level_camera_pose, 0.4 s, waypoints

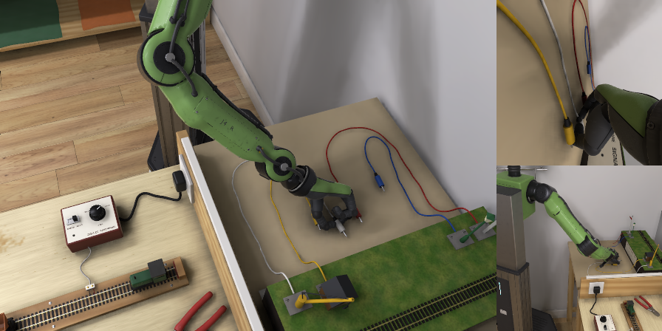R 259 839 407, 36 68 -64, 88 -3 47, 2, tips 17 33 107, 18 58 108, 6 43 74, -10 40 67. Base. Camera 841, 6 83 55, 100 -7 0
R565710352536568436588497547002t500500500i500500500m500500500r500500500 B500500500

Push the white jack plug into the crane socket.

R565710352536568436588497547001t501506496i501492496m500500495r500500495
